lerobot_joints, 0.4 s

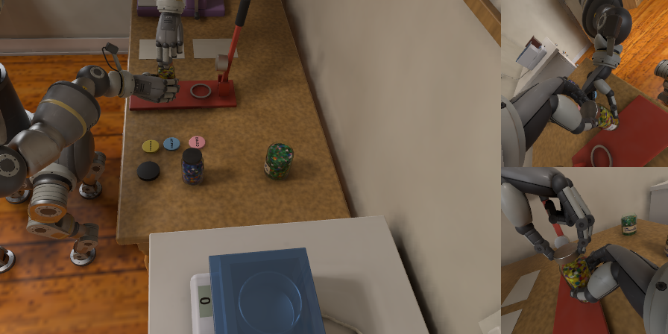R joints 44 57 -64 133 -19 -51 143, 544 -92 98, 41 75 -52, 88 -48 1, 37, tips 13 13 105, 18 62 105, 3 63 105, -10 59 102, -24 71 92. L joints 114 22 -102 100 107 -45 -27, 546 -89 161, -2 1 -100, 13 99 1, 30, tips 14 -17 105, 18 -60 105, 5 -59 105, -9 -36 47, -18 -35 43. Torso joints 177. Camera 588 -945 835, 15 59 -79, 99 -13 9
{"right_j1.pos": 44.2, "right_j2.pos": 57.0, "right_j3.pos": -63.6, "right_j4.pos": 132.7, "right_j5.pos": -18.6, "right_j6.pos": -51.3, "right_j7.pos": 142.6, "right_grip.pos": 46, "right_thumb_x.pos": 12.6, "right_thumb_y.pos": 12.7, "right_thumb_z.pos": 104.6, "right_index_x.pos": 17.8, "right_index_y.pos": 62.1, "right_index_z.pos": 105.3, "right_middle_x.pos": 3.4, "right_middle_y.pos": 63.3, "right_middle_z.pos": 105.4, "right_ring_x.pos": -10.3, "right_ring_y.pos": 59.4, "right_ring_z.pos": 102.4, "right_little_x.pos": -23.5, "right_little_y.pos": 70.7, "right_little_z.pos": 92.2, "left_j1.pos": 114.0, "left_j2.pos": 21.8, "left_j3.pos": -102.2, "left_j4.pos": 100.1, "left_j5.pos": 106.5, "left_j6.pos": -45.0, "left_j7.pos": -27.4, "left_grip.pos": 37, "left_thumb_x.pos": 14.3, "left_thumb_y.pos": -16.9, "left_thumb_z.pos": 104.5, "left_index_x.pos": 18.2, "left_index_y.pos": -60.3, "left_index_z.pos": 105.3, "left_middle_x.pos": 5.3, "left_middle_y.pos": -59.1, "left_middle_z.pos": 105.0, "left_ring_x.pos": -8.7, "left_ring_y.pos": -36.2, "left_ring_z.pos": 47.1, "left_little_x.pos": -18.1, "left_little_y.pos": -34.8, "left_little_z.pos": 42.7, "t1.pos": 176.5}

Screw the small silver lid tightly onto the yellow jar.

{"right_j1.pos": 44.2, "right_j2.pos": 57.2, "right_j3.pos": -63.5, "right_j4.pos": 132.9, "right_j5.pos": -18.4, "right_j6.pos": -51.2, "right_j7.pos": 142.6, "right_grip.pos": 28, "right_thumb_x.pos": 14.8, "right_thumb_y.pos": 49.9, "right_thumb_z.pos": 91.5, "right_index_x.pos": 16.7, "right_index_y.pos": 40.9, "right_index_z.pos": 99.3, "right_middle_x.pos": 4.1, "right_middle_y.pos": 51.0, "right_middle_z.pos": 102.2, "right_ring_x.pos": -9.8, "right_ring_y.pos": 54.8, "right_ring_z.pos": 101.4, "right_little_x.pos": -23.4, "right_little_y.pos": 70.8, "right_little_z.pos": 92.5, "left_j1.pos": 106.1, "left_j2.pos": 11.3, "left_j3.pos": -92.1, "left_j4.pos": 80.3, "left_j5.pos": 120.5, "left_j6.pos": -77.7, "left_j7.pos": -80.4, "left_grip.pos": 19, "left_thumb_x.pos": 15.3, "left_thumb_y.pos": -52.9, "left_thumb_z.pos": 89.5, "left_index_x.pos": 17.2, "left_index_y.pos": -39.3, "left_index_z.pos": 98.3, "left_middle_x.pos": 4.6, "left_middle_y.pos": -41.7, "left_middle_z.pos": 98.2, "left_ring_x.pos": -9.0, "left_ring_y.pos": -35.7, "left_ring_z.pos": 46.6, "left_little_x.pos": -17.8, "left_little_y.pos": -34.8, "left_little_z.pos": 42.7, "t1.pos": 176.6}
